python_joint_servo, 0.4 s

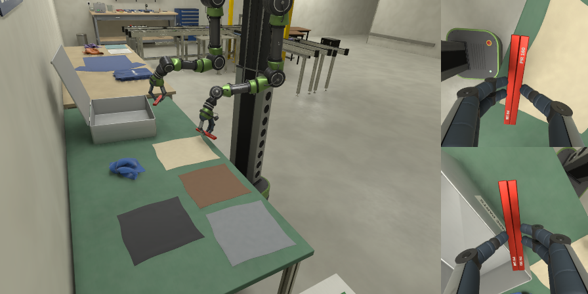R joints 15 -11 110 -26 -68 -137, 423 -357 172, 0 1 -100, -58 82 1, 18, tips 0 -18 145, 12 17 146, -12 17 146. L joints -37 -12 94 -28 -50 -133, 387 43 72, 0 0 -100, 100 -3 0, 18, tips 0 17 145, 12 -18 146, -12 -18 146. Torso joints 816. Base. Camera 1403 1034 817, -65 -56 -51, -67 74 4
right.servo_j([0.258, -0.190, 1.911, -0.454, -1.190, -2.390])
right.gripper.move(0.018)
right.move_thumb(0.000, -0.018, 0.145)
right.move_index(0.012, 0.017, 0.146)
right.move_middle(-0.012, 0.017, 0.146)
left.servo_j([-0.638, -0.208, 1.633, -0.489, -0.880, -2.326])
left.gripper.move(0.018)
left.move_thumb(0.000, 0.017, 0.145)
left.move_index(0.012, -0.018, 0.146)
left.move_middle(-0.012, -0.018, 0.146)
torso.move(0.816)
base.move(0.000, 0.000, 0.000)

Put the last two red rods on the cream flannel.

right.servo_j([0.259, -0.191, 1.913, -0.454, -1.190, -2.391])
right.gripper.move(0.003)
right.move_thumb(0.000, 0.000, 0.138)
right.move_index(0.012, 0.000, 0.139)
right.move_middle(-0.012, 0.001, 0.139)
left.servo_j([-0.639, -0.209, 1.635, -0.490, -0.882, -2.325])
left.gripper.move(0.003)
left.move_thumb(0.000, 0.000, 0.138)
left.move_index(0.012, -0.001, 0.139)
left.move_middle(-0.012, -0.003, 0.140)
base.move(0.008, 0.015, -0.026)
